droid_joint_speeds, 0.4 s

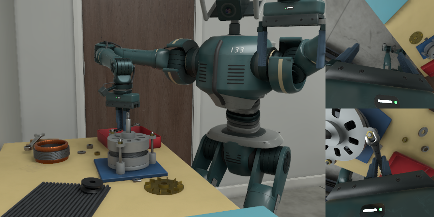R joints 104 65 -108 129 -89 82 52, 350 -248 110, 1 0 -100, 18 -98 0, 13. L joints 141 52 -122 83 -62 104 -154, 455 352 356, 0 0 -100, 0 -100 0, 110. Torso joints 355. Base. Camera 1206 612 381, -77 -61 -17, -62 78 1

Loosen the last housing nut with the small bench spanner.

[-0.01, -0.06, 0.01, -0.06, 0.01, -0.01, 0.00, 1.00, 0.00, 0.00, 0.00, 0.00, 0.00, 0.00, 0.00, 0.00, 0.000, 0.000, 0.000, 0.000]
